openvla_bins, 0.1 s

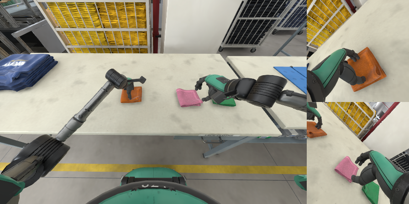R 219 -39 464, -7 39 92, -25 -90 37, 42, tips 15 18 124, 24 75 126, 6 76 125, -10 40 66, -22 39 59. L -138 -56 622, -1 61 79, 5 79 -61, 63, tips 15 -8 124, 24 -86 126, 6 -86 125, -10 -40 66, -22 -40 60. Base. Head 0 45. Camera 1283, 0 -61 -79

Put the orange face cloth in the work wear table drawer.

128 128 128 128 128 128 112 128 128 128 128 128 128 128 128 128 128 128 128 128 128 128 128 129 129 128 128 128 168 128 128 128 128 128 128 128 128 128 128 128 128 128 128 128 128 128 128 128 128
